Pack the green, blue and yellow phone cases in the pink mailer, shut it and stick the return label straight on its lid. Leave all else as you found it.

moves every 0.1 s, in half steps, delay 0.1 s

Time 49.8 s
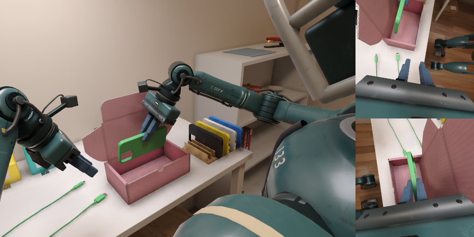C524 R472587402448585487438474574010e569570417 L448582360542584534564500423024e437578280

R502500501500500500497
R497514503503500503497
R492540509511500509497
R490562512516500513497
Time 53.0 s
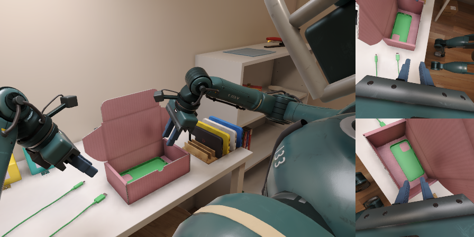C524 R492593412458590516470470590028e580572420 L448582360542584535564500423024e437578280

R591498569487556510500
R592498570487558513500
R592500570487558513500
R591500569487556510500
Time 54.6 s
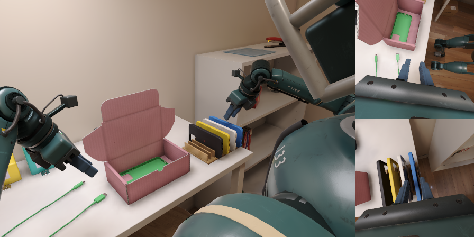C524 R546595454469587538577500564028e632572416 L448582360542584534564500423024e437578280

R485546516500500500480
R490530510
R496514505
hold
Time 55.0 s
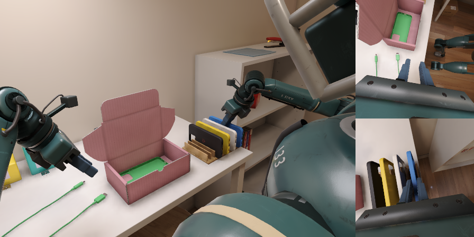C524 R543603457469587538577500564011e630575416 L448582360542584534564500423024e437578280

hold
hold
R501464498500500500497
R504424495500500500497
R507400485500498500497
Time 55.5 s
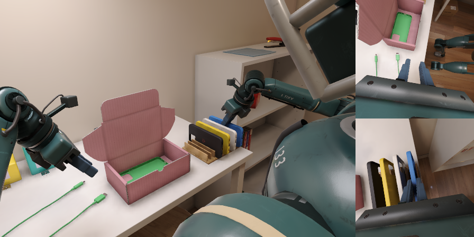C524 R544601457469587538577500564010e630575416 L448582360542584534564500423024e437578280

R507402475500494500497
R488424464500482500497
R461448453503466500497
R433476440504450498497
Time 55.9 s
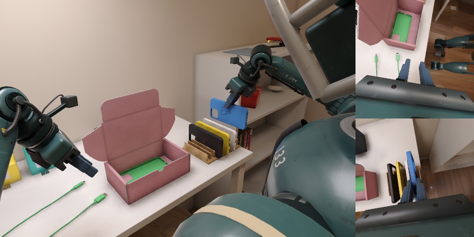C524 R543581452467587536573500568010e627569419 L448582360542584534564500423024e437578280

R416494432503438500497
R409504428503434500497
R407504427504434501497
R408504425504434501497
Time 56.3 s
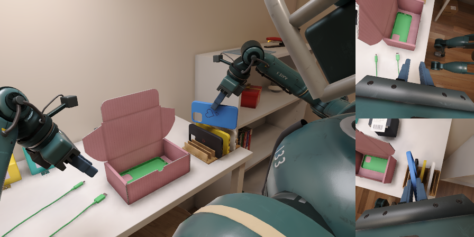C524 R527578437455587521538497593010e615570422 L448582360542584534564500423024e437578280

R410506427504432501497
R412504428504432501497
R413504426504434501497
R413504426504434501497
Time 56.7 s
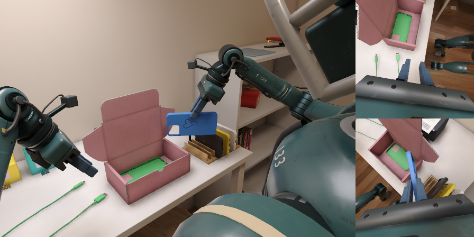C524 R507579421450587499488494599010e598572423 L448582360542584534564500423024e437578280

R415504431504436501497
R417510440509446505497
R415518452514460509497
R417526469518478512497
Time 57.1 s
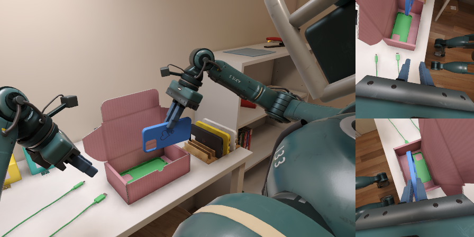C524 R488581406455587480445490583010e578571420 L448582360542584534564500423024e437578280

R423530484520494516497
R453520495516500513497
R484506500506502505497
R499500502500502503497
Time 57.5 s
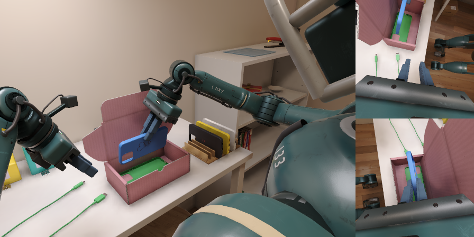C524 R473586402449585486438475574010e569572416 L448582360542584534564500423024e437578280

R502500501499500502497
hold
R502500501500500500497
R500500500500502500497
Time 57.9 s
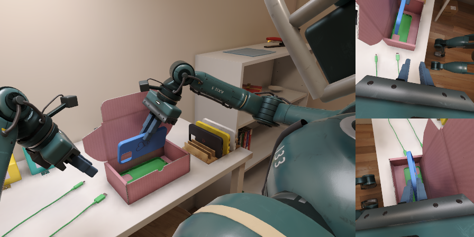C524 R473586402448584486438474574010e569572416 L448582360542584534564500423024e437578280

R500500500500502500497
R496516505505500504497
R493542512512500510497
R490560518519500515497
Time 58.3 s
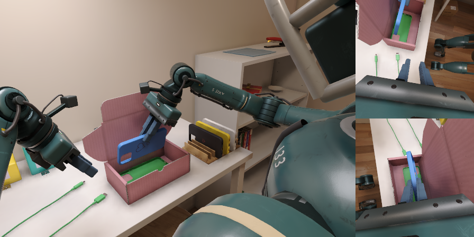C524 R472590403445583490440469573010e571575417 L448582360542584534564500423024e437578280

R489562520520500516497
R489552517517500514497
R494536511511500509497
R498518506506500505503
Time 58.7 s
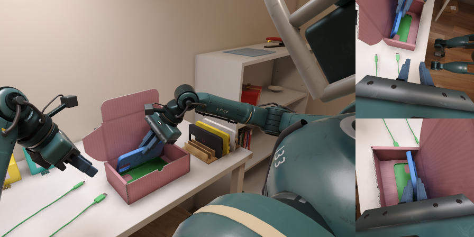C524 R470601406437578500443454568010e575582416 L448582360542584534564500423024e437578280

hold
R501504498501502498508
R506510492504504495500
R509516486505506491506
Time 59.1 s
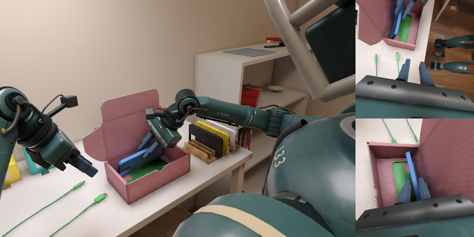C524 R470603406438578503444453568021e576583416 L448582360542584534564500423024e437578280

R511520483503506487500
R514524483502508481504
R514526483502508478500e475502490
R514528483500508474503e470500489
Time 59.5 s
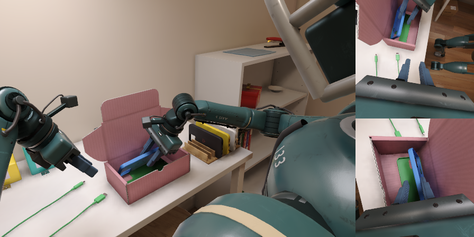C524 R473608403447584507442457570031e574582415 L448582360542584534564500423024e437578280

R513532484499508473500
R509524489498506480500
R504510495499502492500
hold
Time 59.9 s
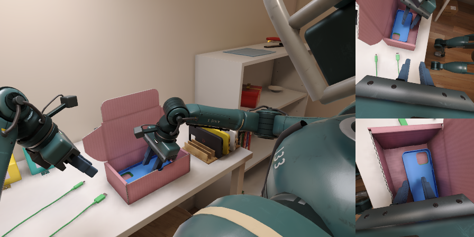C524 R475613400461592509440467573034e568582413 L448582360542584534564500423024e437578280

hold
hold
R504456501500500500497
R512416502500502500494
R522410508499510502500
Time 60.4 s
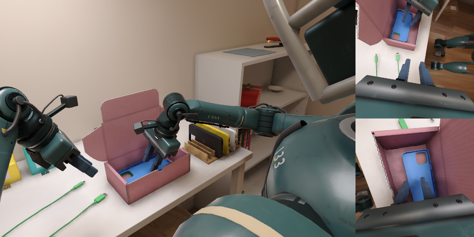C524 R476607400461592509440467573028e567580414 L448582360542584534564500423024e437578280

R535430518495518503500
R551452536492534506500
R565474547490550510500
R574490555487558513500
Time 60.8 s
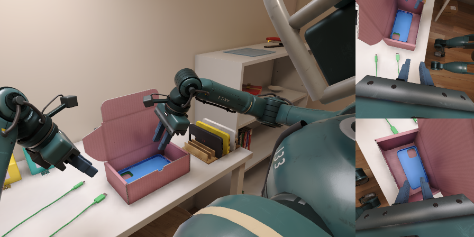C524 R485593406460591513457468585028e571574417 L448582360542584534564500423024e437578280

R580496560484562513500
R582498561486564511500
R582498561486564511500
R583498560486564514500e574518501
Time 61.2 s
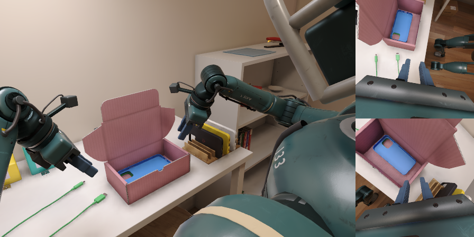C524 R502592418459588523503476597028e588577421 L448582360542584535564500423024e437578280

R583500560486564514500
R583500560486564511500
R583498560486564511500
R583498560486564511500
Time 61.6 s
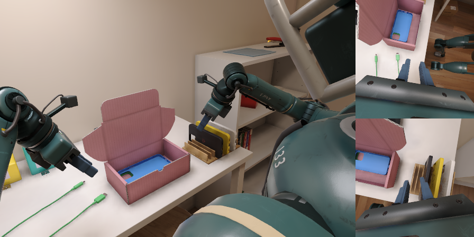C524 R520592432463587532551489586028e605579421 L448582360542584535564500423024e437578280

R577500555486560511500
R549500535491538508500
hold
R500500500
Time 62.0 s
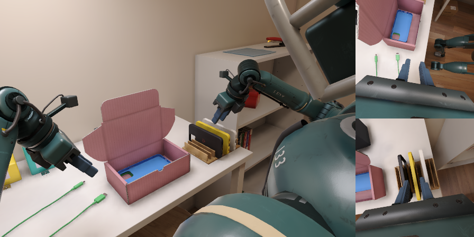C524 R533591441469587537577501563028e617579419 L448582360542584534564500423024e437578280

R498500499501500498500
hold
R497504500
R492524506
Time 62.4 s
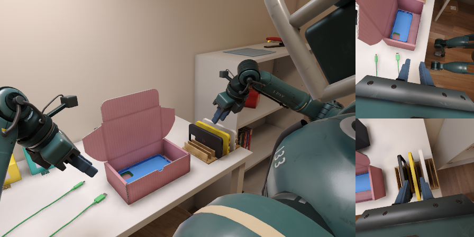C524 R533591441469587538577500563028e617579419 L448582360542584534564500423024e437578280

R486546514
R483554517
R483552515500500500480
R488534511
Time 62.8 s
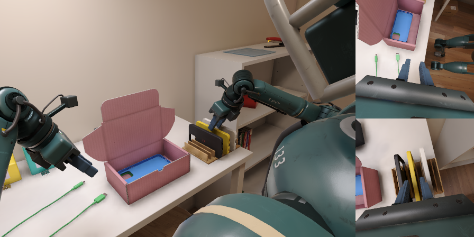C524 R530601444470588538577500563028e616582418 L448582360542584534564500423024e437578280

R495516506
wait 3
R500502500500500500497
R500502500500500500497
R500502500500500500497
R500502500500500500497
R501494498500500500497
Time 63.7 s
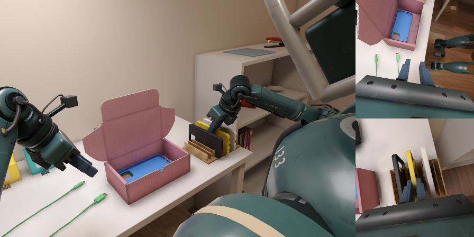C524 R529604445469587538577500563010e616584418 L448582360542584534564500423024e437578280

R504462495500500500497
R506424492500500500497
R514406480
R518406468500496500500e496454515
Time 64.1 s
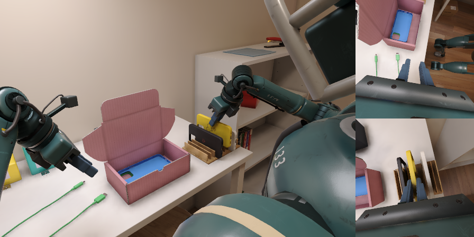C524 R530593443470588538577500563010e614581419 L448582360542584534564500423024e437578280

R503424461502482501497e503452513
R481446456503468500497e494456511
R453474454503452500497e485472509
R432494450503438500497
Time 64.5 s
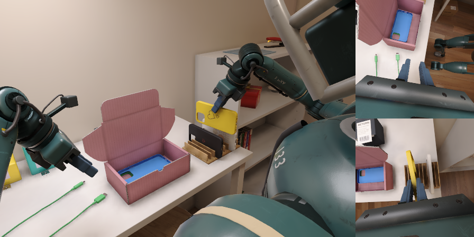C524 R529578434463587533565499576010e613571422 L448582360542584534564500423024e437578280

R425502449503434500497
R426504448504432501497
R426504448504432501497
R426504448504432501497
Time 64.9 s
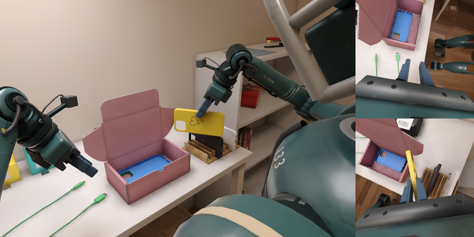C524 R511579422451587511514496599010e602571423 L448582360542584534564500423024e437578280

R426504448504432501497
R429504448506432499497
R430504446506434499497
R431504449506436502497
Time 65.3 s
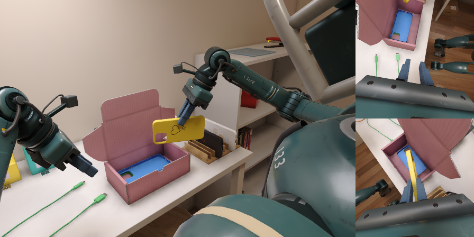C524 R497580412451587491470493595010e590571423 L448582360542584534564500423024e437578280

R429510455509444505497
R425518465512458507497
R421526477518478512497
R423530487522492518497
